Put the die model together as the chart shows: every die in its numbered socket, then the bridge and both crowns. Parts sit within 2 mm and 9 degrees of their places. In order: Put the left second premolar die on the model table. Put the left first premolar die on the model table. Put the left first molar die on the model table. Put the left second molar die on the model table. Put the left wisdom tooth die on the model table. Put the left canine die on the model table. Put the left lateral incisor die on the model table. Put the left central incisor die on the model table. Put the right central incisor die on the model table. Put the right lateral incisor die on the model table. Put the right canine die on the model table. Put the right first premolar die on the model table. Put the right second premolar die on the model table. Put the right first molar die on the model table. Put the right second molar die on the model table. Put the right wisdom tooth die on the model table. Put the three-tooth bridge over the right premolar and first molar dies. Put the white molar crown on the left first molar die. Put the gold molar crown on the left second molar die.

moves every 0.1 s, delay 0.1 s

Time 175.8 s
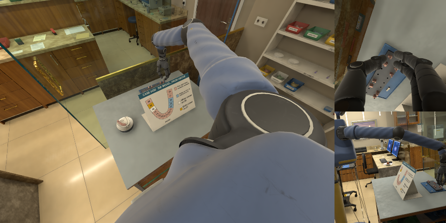C553 R493692498503600494585494447016t500480676i515519678m485519678e531561408 E455552

hold
hold
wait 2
R501500497
R501503497500501500500
R500507497
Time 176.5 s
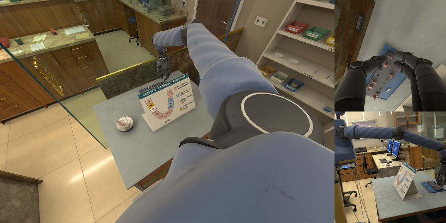C553 R493692499503600495585494447016t500480676i515519678m485519678e531561408 E455552

R500509497500502500500
R500508497
R501508497
R501506497
R501504497
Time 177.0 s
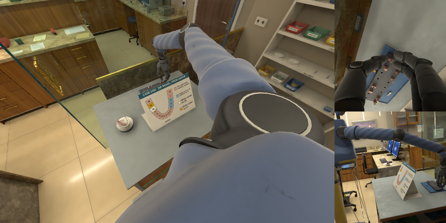C553 R493698498503600494583494445016t500480676i515519678m485519678e528566408 E455552

R501502497
hold
R501499497
hold
hold
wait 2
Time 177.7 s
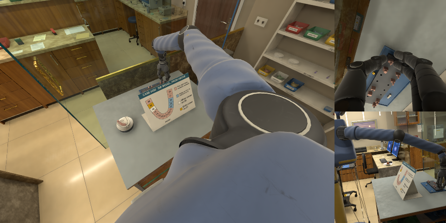C553 R493700498503600494583494445016t500480676i515519678m485519678e528567408 E455552

R501497496
R501497495
hold
hold
hold
R501498498
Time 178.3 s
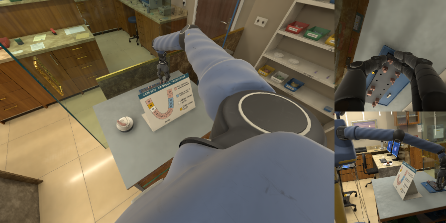C553 R493699498503600494583494445016t500480676i515519678m485519678e529566408 E455552

Rt500503501i500497501m500495500
Rt500504501i500496501m500494500
Rt500505500i500495500
Rt500506500i500494500m500494500
Rt500501499i500494499m500499499
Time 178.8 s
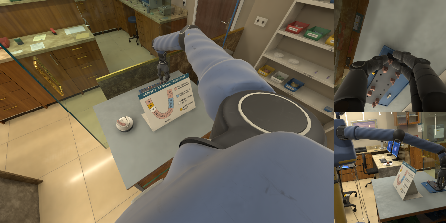C553 R493699498503600494583494445009t500484677i515515678m485515679e529566408 E455552

Ri500494500
Rt500502499i500498500m500497499
Rt500506498i500499499m500494498
Rt500508498i500498498m500493498
hold
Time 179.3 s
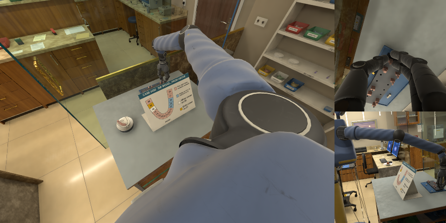C553 R493699498503600494583494445004t500486676i515509677m485515679e529566408 E455552

hold
R500497497t500505498
R500495497
R501493497
R501490497
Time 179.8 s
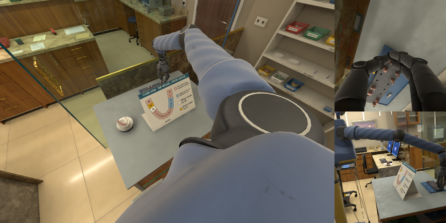C553 R493698498503600494583494445003t500486677i515508676m485515679e529566408 E455552

R501486497
R500483497
R499479495
R495476492
R489476486
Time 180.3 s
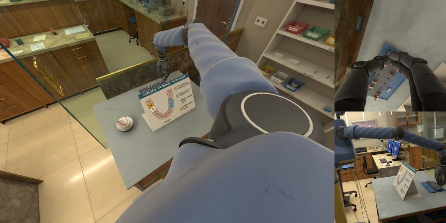C553 R492691498503600495583494445003t500486677i515508676m485515679e532561408 E455552

R482478479500499500500
R474481471500497500500
R468483466500496500500
R463487461499496500500
R461489460499496500500
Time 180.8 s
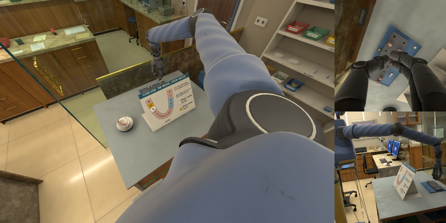C553 R479682485503600496586495449003t500486677i515508676m485515679e540552409 E455552

R461492459499496500500
R460493459499496500500
R460494458499495500500
R460494458499495500500
R462495458499496500500
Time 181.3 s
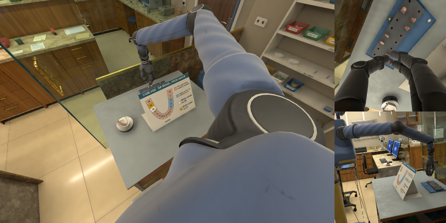C553 R459679465504600495590494456003t500486677i515508676m485515679e537549409 E455552

R463496457500496500500e479497499
R464496456500496501500e481496499
R464495454499495501500
R470497453499496500500
R471496452499496500500
